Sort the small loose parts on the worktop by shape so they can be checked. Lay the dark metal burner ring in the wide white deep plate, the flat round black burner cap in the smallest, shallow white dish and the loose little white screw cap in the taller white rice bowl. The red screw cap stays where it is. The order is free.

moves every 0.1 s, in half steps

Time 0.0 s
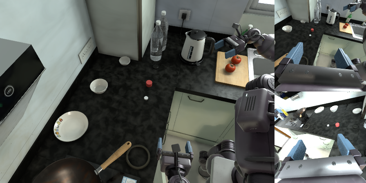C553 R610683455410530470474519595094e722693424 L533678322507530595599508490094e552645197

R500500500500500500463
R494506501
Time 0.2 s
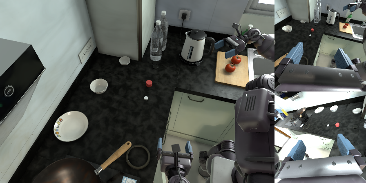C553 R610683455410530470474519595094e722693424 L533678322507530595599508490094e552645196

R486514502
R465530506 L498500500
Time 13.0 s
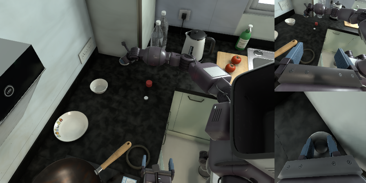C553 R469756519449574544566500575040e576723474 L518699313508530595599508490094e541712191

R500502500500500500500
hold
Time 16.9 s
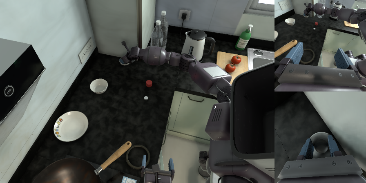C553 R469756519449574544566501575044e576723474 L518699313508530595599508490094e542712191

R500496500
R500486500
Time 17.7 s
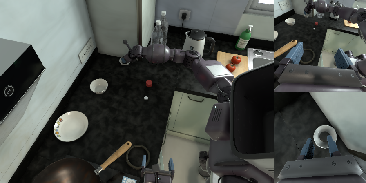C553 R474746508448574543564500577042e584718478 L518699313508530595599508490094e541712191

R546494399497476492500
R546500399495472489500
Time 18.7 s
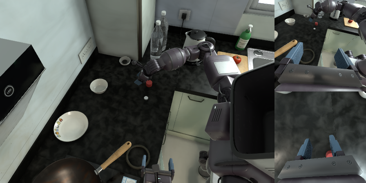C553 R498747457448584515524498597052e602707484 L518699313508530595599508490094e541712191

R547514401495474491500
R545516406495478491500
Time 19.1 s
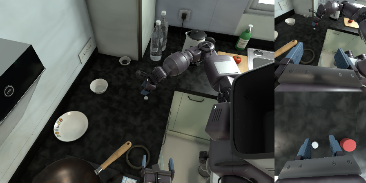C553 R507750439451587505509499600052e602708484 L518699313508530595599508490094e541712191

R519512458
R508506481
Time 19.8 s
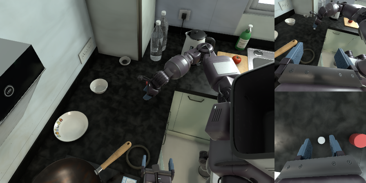C553 R509752433452588503507500600052e601710483 L518699313508530595599508490094e542712191

Re500476502
Re496466500
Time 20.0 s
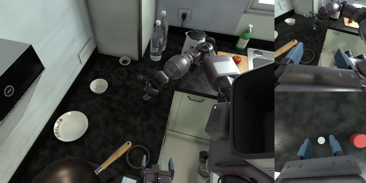C553 R509752433452588503507500600052e601708483 L518699313508530595599508490094e541712191

Re496464500
Re496466500
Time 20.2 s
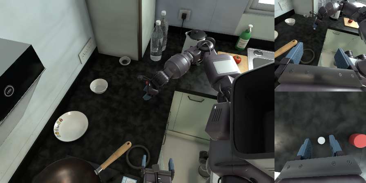C553 R509752433452588503507500600052e600704483 L518699313508530595599508490094e542712191

Re498468500
Re494470497
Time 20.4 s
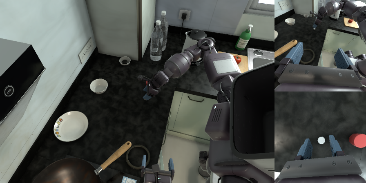C553 R509752433452588503507500600052e600701483 L518699313508530595599507490094e541712191

Re496472498
Re494476497
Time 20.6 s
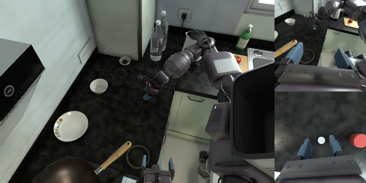C553 R509752433452588503507500600052e600698483 L518699313508530595599508490094e542712191

hold
Re496480498
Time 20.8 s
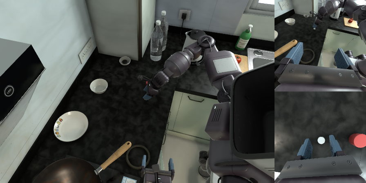C553 R509752433452588503507500600052e599696483 L518699313508530595599507490094e541712191

R500498500502498500500e496476498
R500496500e496474498
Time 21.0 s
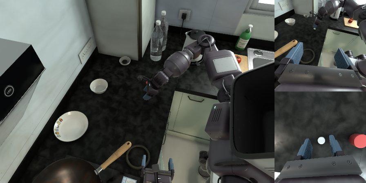C553 R509752433452588503507500600052e599694483 L518699313508530595599508490094e542712191

Re494482497
hold
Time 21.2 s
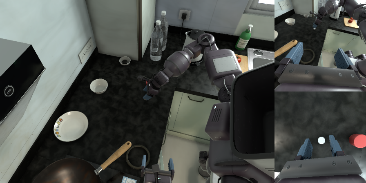C553 R509752433452588503506500600052e599692482 L518699313508530595599507490094e541712191

hold
hold
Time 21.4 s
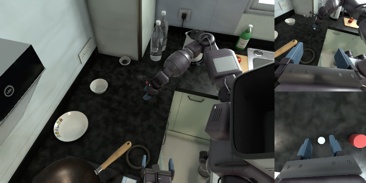C553 R509752433452588503506500600052e598691482 L518699313508530595599508490094e541712191

hold
R494508501
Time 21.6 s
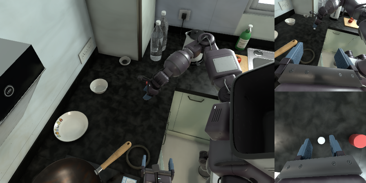C553 R509752433452588503506500600052e598691482 L518699313508530595599508490094e541712191

R486518502
R486530502
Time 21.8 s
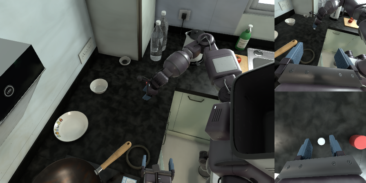C553 R508753433452588503506500600052e597692482 L518699313508530595599508490094e541712191

R490534503
R496532502
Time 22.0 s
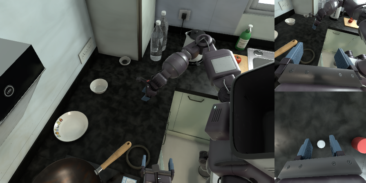C553 R507757434452588503506500600052e596694482 L518699313508530595599508490094e541712191

R500526500
R500514500
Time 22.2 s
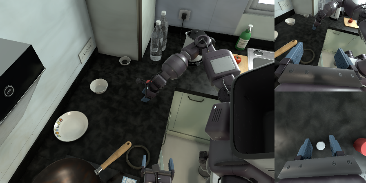C553 R507760434452588503506500600052e595695482 L518699313508530595599508490094e541712191

hold
hold
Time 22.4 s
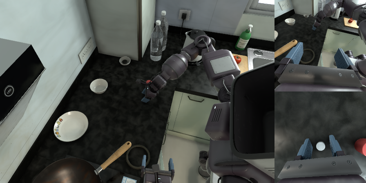C553 R507760434452588503506500600052e595695482 L518699313508530595599508490094e541712191

R500500500500500500469
hold
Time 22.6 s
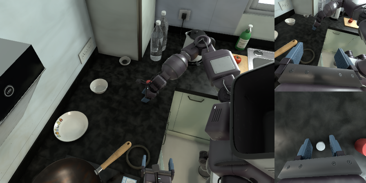C553 R507760434452588503506500600051e595695482 L518699313508530595599508490094e541712191

hold
hold
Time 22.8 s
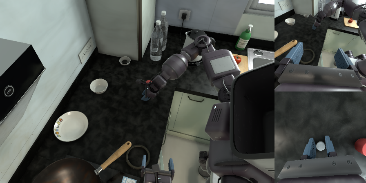C553 R507760434452588503506500600026e595695482 L518699313508530595599508490094e541712191

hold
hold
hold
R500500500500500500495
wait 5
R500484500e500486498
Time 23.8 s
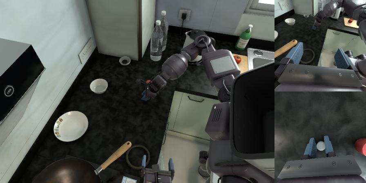C553 R507760434452588503506500600025e595695482 L518699313508530595599508490094e541712191

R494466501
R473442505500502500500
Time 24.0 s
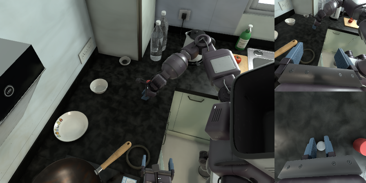C553 R506757434452588503506500600025e595693482 L518699313508530595599508490094e542712191

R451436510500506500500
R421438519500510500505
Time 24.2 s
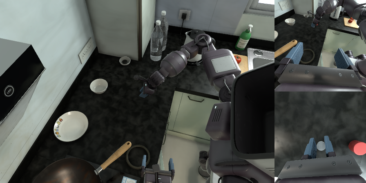C553 R502751435452588504508500600026e593692481 L518699313508530595599508490094e542712191

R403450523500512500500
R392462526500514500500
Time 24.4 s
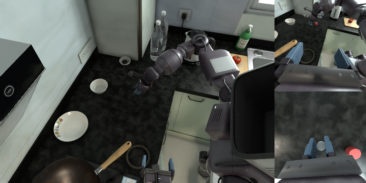C553 R493745437452588506512500599026e587693480 L518699313508530595599508490094e542712191

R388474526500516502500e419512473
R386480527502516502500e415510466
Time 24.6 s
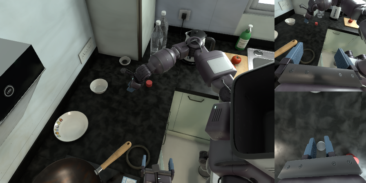C553 R482742440453588508517500598026e579695477 L518699313508530595599508490094e542712191

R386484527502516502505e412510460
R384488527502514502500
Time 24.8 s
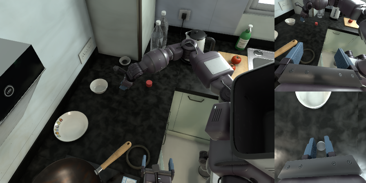C553 R470741442453588511523500597026e570696473 L518699313508530595599508490094e542712191

R386492527502514502500
R384496527502514502500
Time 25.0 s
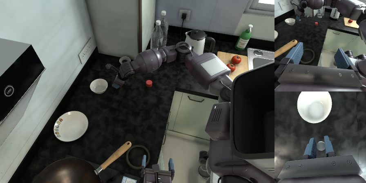C553 R459740445453588513527500596025e561697468 L518699313508530595599508490094e542712191

R386498527502516502500
R390502526502514502500
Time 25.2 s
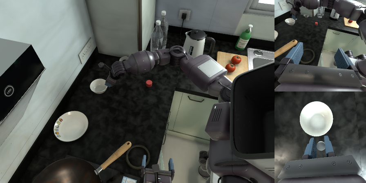C553 R447739448454588515532500595025e552699462 L518699313508530595599508490094e542712191

R401504525502510502500
R423506519502506502500
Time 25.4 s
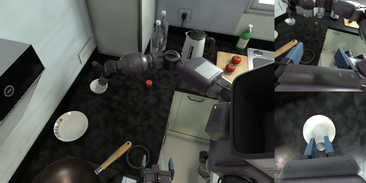C553 R437740450455588517536500593025e544701453 L518699313508530595599508490094e541712191

R446504514
R473504507
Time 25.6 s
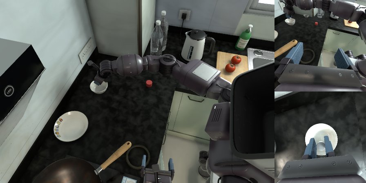C553 R431740452454587518537500593025e539702447 L518699313508530595599508490094e541712191

hold
hold
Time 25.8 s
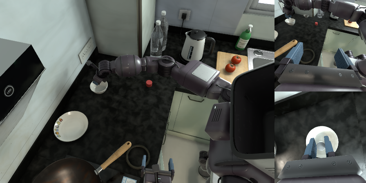C553 R430740452454587518537500593025e538702446 L518699313508530595599508490094e542712191

hold
R500512500e500498500
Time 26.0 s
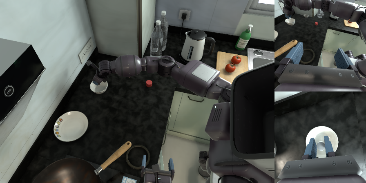C553 R430740452454587518537500593025e538702446 L518699313508530595599508490094e542712191

R500528500
R500546500
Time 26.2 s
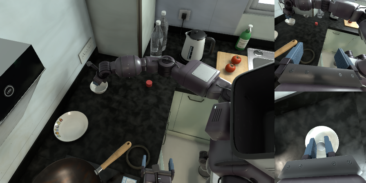C553 R430743452454587518537500593025e538702446 L518699313508530595599508490094e542712191

R502558500
R500556500
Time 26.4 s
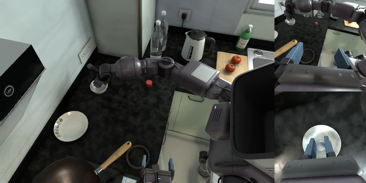C553 R430748452454587518537500593025e538705446 L518699313508530595599508490094e542712191

R500546500
R500532500
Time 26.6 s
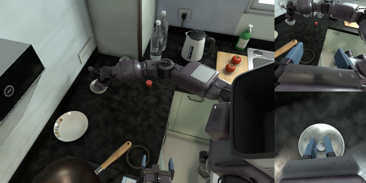C553 R430753452454587518537500593025e537708445 L518699313508530595599508490094e542712191

R502524502
hold
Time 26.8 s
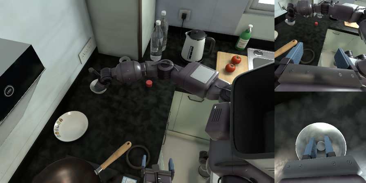C553 R430756452454587518537500593025e538709445 L518699313508530595599508490094e542712191

R500504500
hold
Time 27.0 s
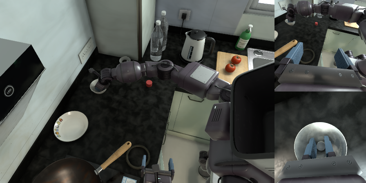C553 R430756452454587518537500593025e538709445 L518699313508530595599508490094e542712191

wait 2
R500500498500500500510
R500500498500500500506
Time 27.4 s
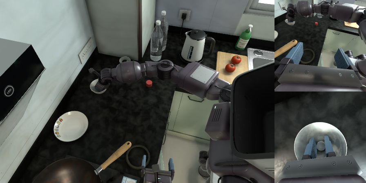C553 R430756452454587518537500593025e538709445 L518699313508530595599508490094e542712191

R500500500
hold
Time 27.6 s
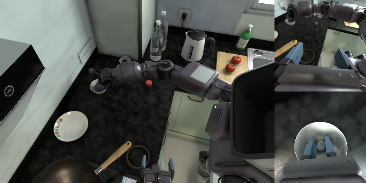C553 R430756452454587518537500593035e538709445 L518699313508530595599508490094e542712191

hold
hold
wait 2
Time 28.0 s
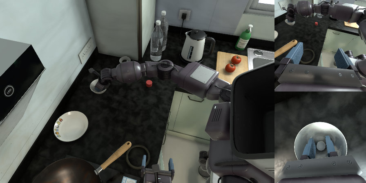C553 R430756452454587518537500593031e538709445 L518699313508530595599508490094e542712191

R500486500
R500468498
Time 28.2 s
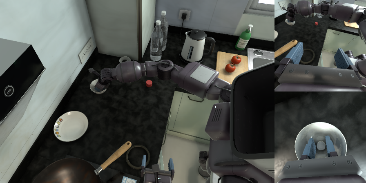C553 R430755452454587518537500593031e538709445 L518699313508530595599507490094e542712191

R505440493
R514428479e512458519
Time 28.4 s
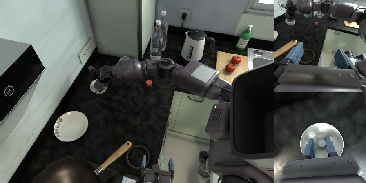C553 R431749451454587518537500593031e538707446 L518699313508530595599508490094e542712191

R531434453500498502500
R549454425500494502506
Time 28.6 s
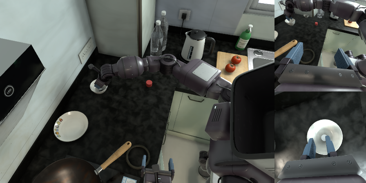C553 R434742445453586518536500593031e540702449 L518699313508530595599508490094e542712191

R559476410500488504500
R561488404501484506500
